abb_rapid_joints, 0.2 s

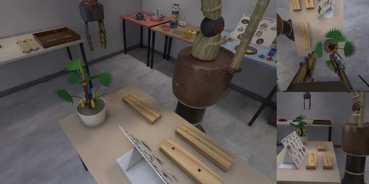R joints 5 22 17 71 0 68 -112, 696 -55 515, 1 0 -100, 96 29 1, 50. Torso joints 318. Camera 797 706 827, -30 -71 -64, -92 39 0
MoveAbsJ [4.8,22.2,17.1,71.5,0.0,68.2,-111.9], vmax, fine, tool0;
g_MoveTo 49.8;
Set_torso [318.1];

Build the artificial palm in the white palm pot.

MoveAbsJ [4.9,21.2,17.5,72.8,0.2,68.0,-112.1], vmax, fine, tool0;
